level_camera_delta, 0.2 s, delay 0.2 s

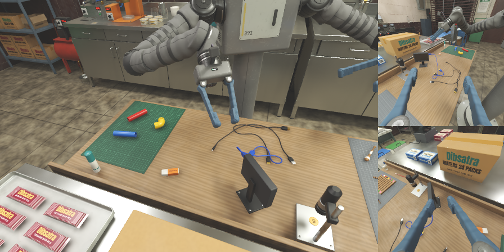R 79 357 445, 20 65 -73, -96 -2 -28, 36. L 521 340 603, -93 33 -18, -13 15 98, 124. Camera 608, -4 64 77, 100 6 0

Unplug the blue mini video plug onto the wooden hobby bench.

R549568499519494504500 L500500500500500500500
